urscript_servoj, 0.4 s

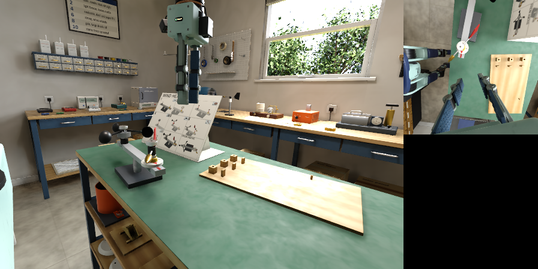R joints -18 10 -3 109 0 62 82, 432 112 278, -1 -1 -100, 92 39 -1, 44. Torso joints 456. Base. Camera 122 -257 294, 68 70 -23, 72 -69 2
servoj([-0.3218, 0.1809, -0.0536, 1.8997, 0.0077, 1.0746, 1.4390])
rq_move(174)
set_torso([0.456])
set_base([0.000, 0.000, 0.0000])

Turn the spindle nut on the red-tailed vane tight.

halt
